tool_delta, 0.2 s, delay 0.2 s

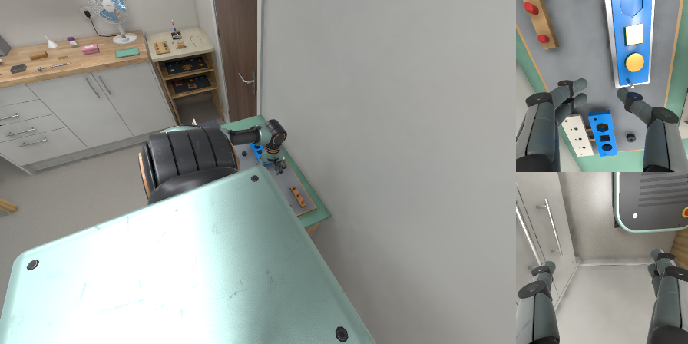R 241 1054 -256, 5 100 -2, -41 4 91, 126, tips 0 -75 146, 12 74 147, -12 74 147. L 62 722 529, 1 100 0, -99 1 -17, 40, tips 0 29 145, 12 -28 147, -12 -28 146. Base. Head 65 54. Camera 1683, 1 81 59, 100 -1 0

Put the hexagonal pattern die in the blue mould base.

R494499502500501500500 L500492502499500500501t500500500i500500500m500500500 B600483585
